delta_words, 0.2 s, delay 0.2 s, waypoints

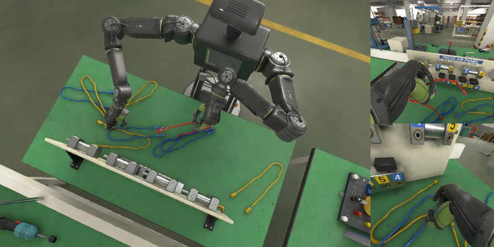R -341 1199 267, 18 90 -39, -91 1 -40, 14, tips 17 27 106, 17 68 107, 6 43 74, -10 41 66, -21 39 59. L 32 909 222, -62 76 -22, -14 17 98, 0, tips 18 -40 107, 19 -54 109, 6 -45 63, -10 -43 56, -22 -42 50. Base. Camera 2110, 0 97 24, 100 0 0

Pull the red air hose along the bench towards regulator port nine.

R down 1 close 1t500500500i500501500m500500500r500500499l500500500 L right 50 up 10 near 30 tipaway 5 ccw 26 tipleft 4t504475481i506523481m500500500r500500500l500500500 B500500500
